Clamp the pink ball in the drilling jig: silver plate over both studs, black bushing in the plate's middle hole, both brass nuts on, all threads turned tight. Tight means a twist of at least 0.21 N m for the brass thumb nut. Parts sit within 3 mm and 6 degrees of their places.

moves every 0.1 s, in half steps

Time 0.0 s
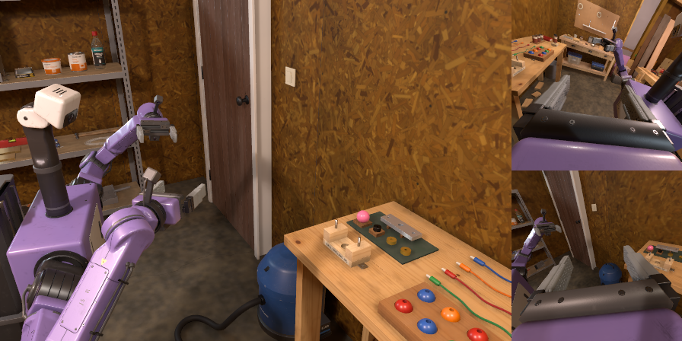C525 R460611460529507596596496472094e407664357 L423616556535507406408486465094e340665617

hold
R500498500 L500498500
R500490500e500490500 L500490500e500490500
R500478500e500480500 L500478500e500480500
R500466500e500466500 L500466500e500466500
R500454500e498454499 L498454499e498454499
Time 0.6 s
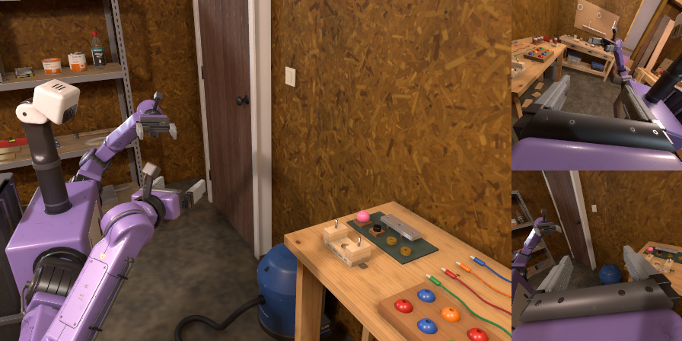C525 R460608460529507596596496472094e407661357 L424613556535507406408486465094e340662617

R500442500e500442500 L498442499e500442500
R500430500e502434501 L500432500e502434501
R500424500e504428501 L500424500e504430501
R500426500e504430501 L500426500e504430501
R500432500e502434501 L500430500e502432501
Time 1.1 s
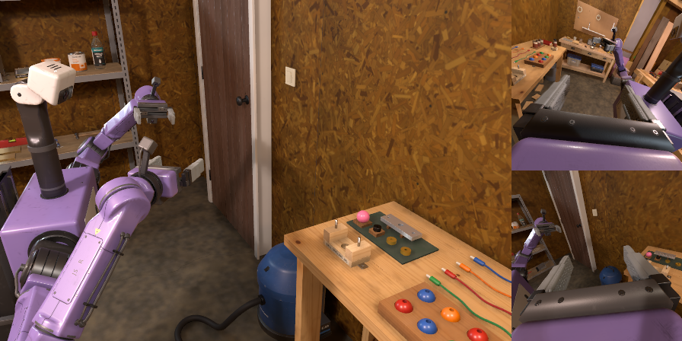C525 R460594460529507596596496472094e408649358 L423599556535507406408486465094e340650618

R498436499e500436500 L500436500e500436500
R498438499e498438499 L500438500e500438500
R500438500e500438500 L500438500e500438500
R500442500e500440500 L500440500e500440500
R500444500e500444500 L500444500e500442500
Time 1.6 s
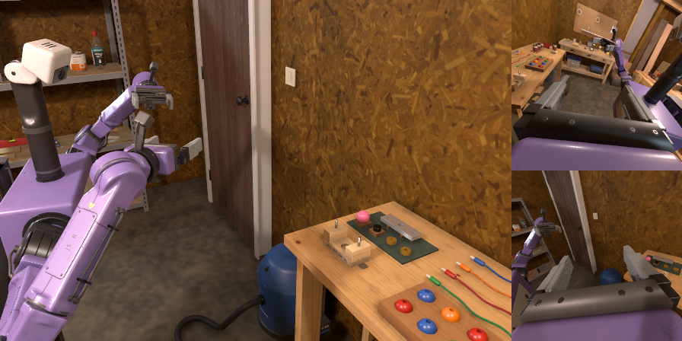C525 R460582460529507596596496472094e408637358 L423587556535507406408486465094e340638618

R500446500e500446500 L500446500e500446500
R500446500e500448500 L500448500e500448500
R500448500e500448500 L500448500e500448500
R500448500e500448500 L500448500e500448500
R500448500e500448500 L500446500e500448500
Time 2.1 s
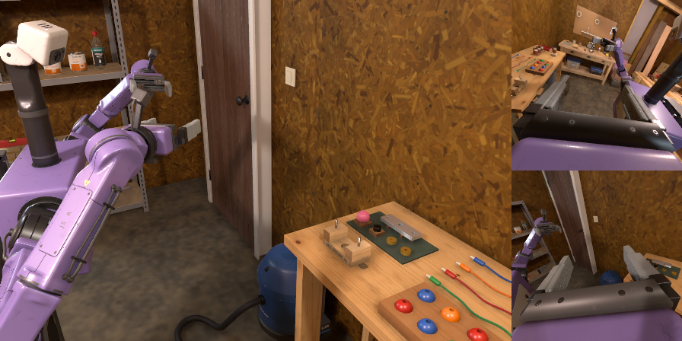C525 R460572460529507596596496472094e408626358 L423577556535507406408486465094e340628618

R500448500e500448500 L500448500e500448500
R500448500e500448500 L500448500e500448500
R500448500e500448500 L500450500e500448500
R500448500e500450500 L500450500e500450500
R500452500e498450499 L500452500e500450500
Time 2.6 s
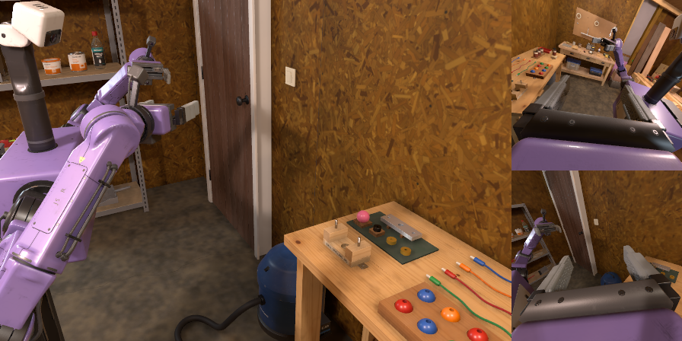C525 R460562460529507596596496472094e408616358 L423567556535507406408486465094e340618618

R500450500e498450499 L500450500e500450500
R500450500e498450499 L500450500e500450500
R500450500e500450500 L500450500e498450499
R500456500e496454499 L500456500e496454499
R500468500e496464499 L500466500e496462499
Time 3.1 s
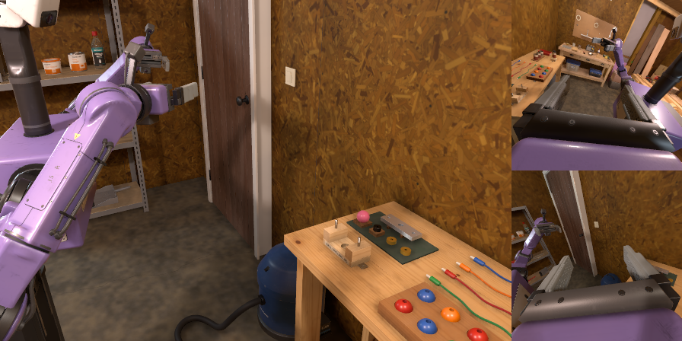C525 R460553460529507596596496472094e408607358 L424558556535507406408486465094e340608618

R500480500
hold
hold
R500498500
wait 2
B501500499
